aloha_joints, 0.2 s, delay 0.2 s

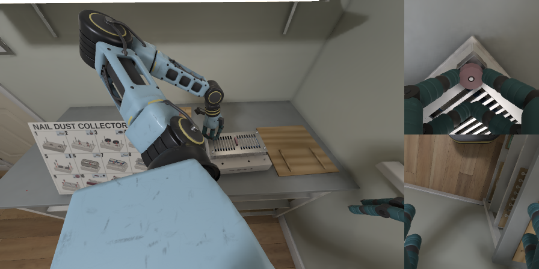R joints 108 22 -87 99 108 -97 -12, 411 -22 275, 0 0 -100, 0 100 0, 112, tips 19 -66 131, 19 66 131, -19 66 131, -19 -66 131. L joints 42 128 -71 133 102 -53 -140, 249 450 100, 5 -7 -100, 82 57 0, 17, tips 20 16 130, 19 -17 131, -19 -5 126, -19 5 126. Torso joints 700. Base. Head 72 49. Camera 76 76 578, 20 63 -75, 95 -30 0
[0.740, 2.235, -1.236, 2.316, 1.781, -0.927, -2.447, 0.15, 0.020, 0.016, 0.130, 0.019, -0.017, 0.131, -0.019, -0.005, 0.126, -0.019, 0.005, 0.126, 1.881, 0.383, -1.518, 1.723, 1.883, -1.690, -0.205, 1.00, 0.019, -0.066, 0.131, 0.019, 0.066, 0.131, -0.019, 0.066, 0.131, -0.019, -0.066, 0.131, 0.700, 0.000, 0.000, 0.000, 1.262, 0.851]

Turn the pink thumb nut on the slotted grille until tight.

[0.754, 2.233, -1.239, 2.315, 1.791, -0.950, -2.603, 0.02, 0.019, -0.009, 0.117, 0.019, 0.021, 0.106, -0.019, 0.019, 0.110, -0.019, -0.019, 0.110, 1.881, 0.384, -1.518, 1.724, 1.883, -1.690, -0.205, 1.00, 0.019, -0.066, 0.131, 0.019, 0.066, 0.131, -0.019, 0.066, 0.131, -0.019, -0.066, 0.131, 0.700, 0.000, 0.000, 0.000, 1.261, 0.851]
